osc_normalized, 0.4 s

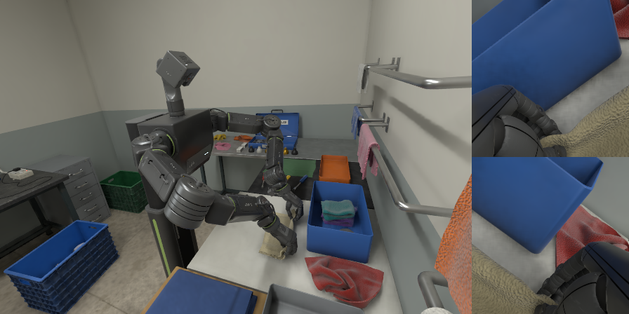R 506 -104 832, -5 14 -99, 100 0 -5, 2, tips 12 31 104, 18 46 106, 3 46 105, -11 50 101, -23 41 92. L 504 65 832, -5 -14 -99, -100 0 5, 2, tips 13 -33 103, 17 -47 105, 4 -47 105, -11 -48 101, -23 -45 92. Base. Camera 618 -715 1447, -38 84 -38, 92 38 -9

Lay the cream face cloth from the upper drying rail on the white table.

[0.002, -0.002, 0.002, -0.009, -0.028, 0.001, 0.75, -0.013, -0.156, 0.043, 0.006, 0.135, 0.023, -0.003, 0.104, 0.012, 0.000, 0.070, 0.007, -0.018, 0.107, 0.013, 0.000, 0.000, 0.000, 0.002, -0.012, 0.000, 0.72, -0.012, 0.150, 0.044, 0.004, -0.117, 0.029, 0.003, -0.099, 0.019, 0.000, -0.082, 0.007, -0.012, -0.070, 0.006, 0.000, 0.000, 0.000]
